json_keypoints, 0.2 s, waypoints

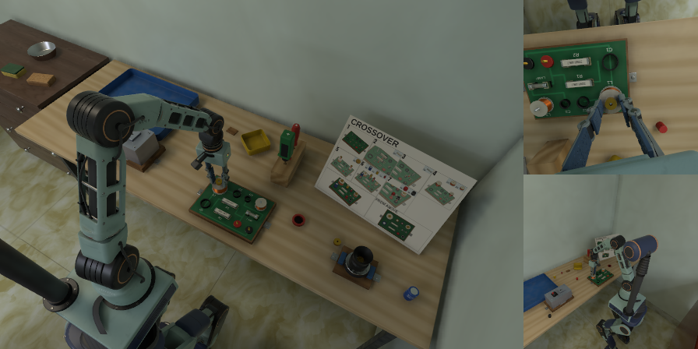R 467 -17 74, 0 -1 -100, -15 99 -1, 36. Base. Camera -67 -461 1010, 54 27 -80, 46 -89 1
{"arm": {"points": [467.8, -15.9, 194.0, 471.6, -44.4, 74.2, 463.1, 10.9, 73.8]}, "base": [0.0, 0.0, 0.000]}

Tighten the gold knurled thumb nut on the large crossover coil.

{"arm": {"points": [467.7, -15.6, 194.0, 479.3, -41.9, 74.2, 455.6, 8.8, 73.9]}}
